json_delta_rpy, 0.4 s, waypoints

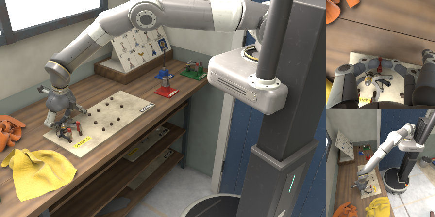R 578 548 21, 20 8 -98, 46 -89 2, 3, tips 0 -15 158, 30 113 166, 0 11 160, -30 118 163. Base. Camera -490 849 768, 66 -52 -54, -61 -80 2

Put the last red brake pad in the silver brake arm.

{"arm": {"position": {"x": 1.6, "y": 2.9, "z": 0.2}, "rotation": {"roll": -8.4, "pitch": -4.0, "yaw": 0.4}, "grip": 0.00, "thumb": {"thumb_x": 0.0, "thumb_y": 5.5, "thumb_z": -3.0}, "index": {"index_x": 0.0, "index_y": -12.4, "index_z": 7.3}, "middle": {"middle_x": 0.0, "middle_y": -9.4, "middle_z": -4.9}, "ring": {"ring_x": 0.0, "ring_y": -9.3, "ring_z": 6.5}}}
